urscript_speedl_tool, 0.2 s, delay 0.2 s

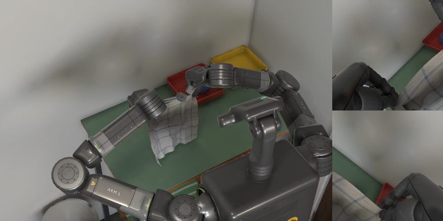R 83 1328 1218, -5 99 9, -53 -11 84, 0, tips 15 41 125, 26 48 125, 8 49 126, -10 43 56, -22 42 51. L -75 1328 1128, -3 99 11, 31 11 -94, 0, tips 17 -44 125, 25 -49 125, 8 -49 127, -10 -43 56, -22 -42 51. Base. Camera 1588, -1 76 65, 100 1 0

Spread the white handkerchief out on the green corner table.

speedl(in_tool([-0.006, 0.112, 0.118, 0.06, 0.00, -0.01]), a=5) # right
rq_move(255) # right
set_thumb([0.000, 0.000, 0.000]) # right
set_index([0.000, 0.000, 0.000]) # right
set_middle([0.000, 0.000, 0.000]) # right
set_ring([0.000, 0.000, 0.000]) # right
set_little([0.000, 0.000, 0.000]) # right
speedl(in_tool([-0.021, -0.110, 0.118, 0.00, 0.00, 0.00]), a=5) # left
rq_move(255) # left
set_thumb([0.000, 0.000, 0.000]) # left
set_index([0.000, 0.000, 0.000]) # left
set_middle([0.000, 0.000, 0.000]) # left
set_ring([0.000, 0.000, 0.000]) # left
set_little([0.000, 0.000, 0.000]) # left
set_base([0.000, 0.000, 0.00])
